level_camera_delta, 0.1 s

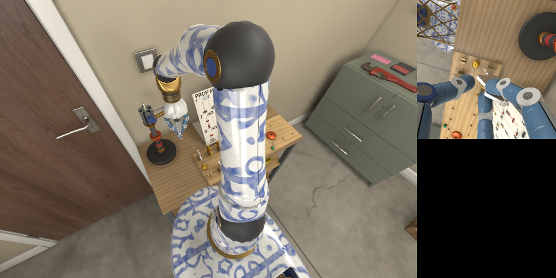R -114 556 441, 3 99 -11, -25 11 96, 12, tips 0 -24 147, 8 3 147, -9 3 147. Base. Head -29 54. Camera 867, 0 81 58, 100 0 0

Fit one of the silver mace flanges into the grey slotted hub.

R470442507499509500488t500500500i488496494m513496495 B500500500 E500500
